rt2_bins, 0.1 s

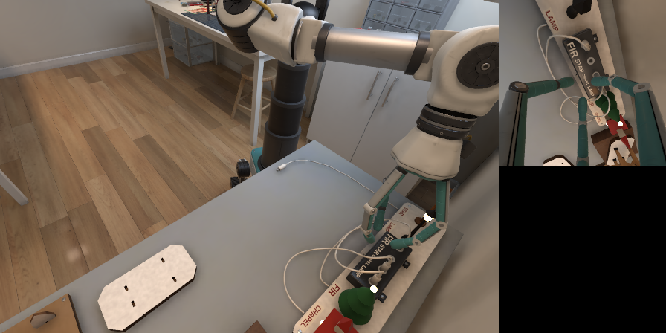R 677 -52 90, 21 -10 -97, 90 -38 23, 33, tips 0 -23 200, 20 11 200, -20 11 199. Base. Camera 853 -349 473, -70 17 -70, 19 98 5

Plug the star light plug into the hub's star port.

0 116 124 129 122 132 150 205 128 128 128 128 128 128 128 128 128 128 128 128
